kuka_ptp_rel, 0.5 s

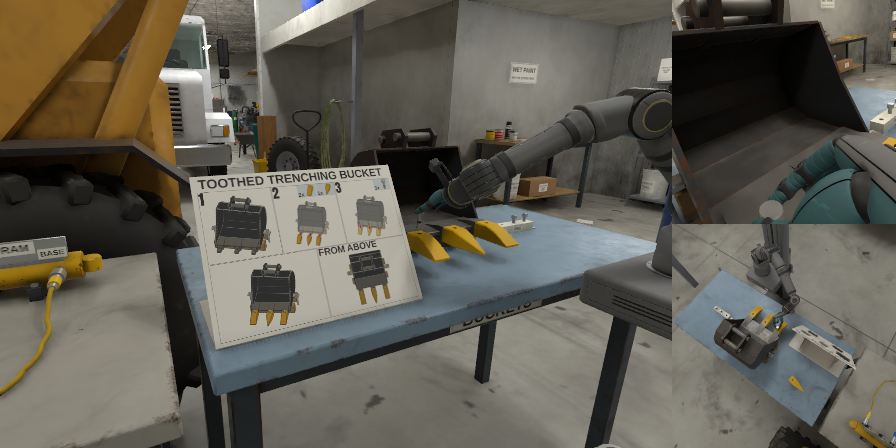R joints -72 42 -8 79 118 -66 -4, 440 429 146, 68 38 -62, 49 -87 0, 6, tips 16 25 104, 15 49 105, 5 38 53. Torso joints 524. Base. Camera -302 1037 378, 86 -43 -27, -45 -89 0

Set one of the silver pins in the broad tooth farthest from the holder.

PTP_REL {A1 -0.21, A2 0.47, A3 -0.18, A4 1.00, A5 -0.66, A6 0.18, A7 1.05}
GRIP(0.0)
